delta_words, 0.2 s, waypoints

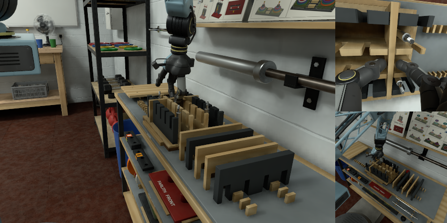R 31 265 938, -5 98 17, -36 -18 91, 18, tips 0 -22 176, 30 119 162, 0 19 178, -30 116 164. Camera 389, 0 33 94, 100 -1 0

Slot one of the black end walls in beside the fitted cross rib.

R up 28 near 4 tipnear 1 open 1t500500500i500505496m500500499r500508494
